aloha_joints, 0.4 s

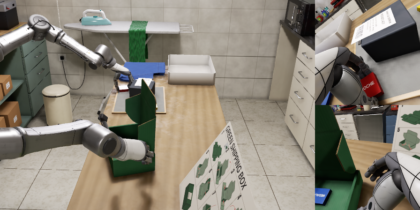R joints 81 84 -89 109 101 -24 56, 678 -297 127, -5 67 -74, 99 -5 -11, 69, tips 12 8 134, 25 93 135, 6 93 135, -11 94 132. L joints 87 75 -114 84 79 -24 44, 744 513 25, 0 0 -100, -100 -3 0, 45, tips 13 -19 134, 25 -80 135, 7 -80 135, -11 -80 131. Torso joints 664. Base. Camera 562 -1269 792, 19 88 -44, 98 -20 1
[1.513, 1.306, -1.988, 1.475, 1.385, -0.417, 0.762, 0.44, 0.013, -0.019, 0.134, 0.025, -0.080, 0.135, 0.007, -0.080, 0.135, -0.011, -0.080, 0.131, 1.408, 1.465, -1.557, 1.898, 1.769, -0.412, 0.972, 0.67, 0.012, 0.008, 0.134, 0.025, 0.093, 0.135, 0.006, 0.093, 0.135, -0.011, 0.094, 0.132, 0.664, 0.000, 0.000, 0.000]

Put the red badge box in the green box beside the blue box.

[1.519, 1.308, -1.986, 1.477, 1.392, -0.424, 0.755, 0.30, 0.014, -0.032, 0.132, 0.025, -0.072, 0.134, 0.007, -0.077, 0.134, -0.011, -0.078, 0.132, 1.408, 1.465, -1.556, 1.898, 1.769, -0.412, 0.972, 0.67, 0.012, 0.008, 0.134, 0.025, 0.093, 0.135, 0.006, 0.093, 0.135, -0.011, 0.093, 0.132, 0.664, 0.000, 0.000, 0.000]
